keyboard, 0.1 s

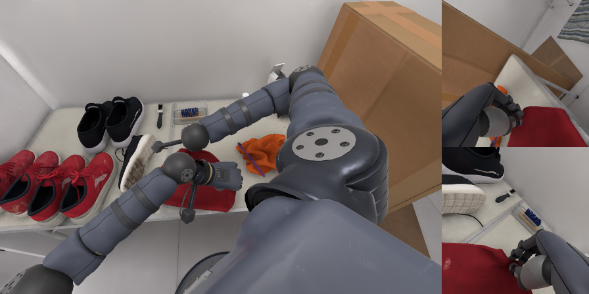R -108 560 417, 1 100 4, -29 -4 96, 0, tips 15 47 121, 23 58 126, 3 56 124, -12 52 122, -28 54 110. L 27 547 263, 8 95 32, -100 7 3, 0, tips 14 -47 124, 22 -58 127, 5 -48 125, -12 -46 122, -28 -49 109. Camera 629, 0 79 61, 100 0 0

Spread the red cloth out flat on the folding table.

R> a3 r12 w2 index -1 -1 0 L> a3 r8 s1
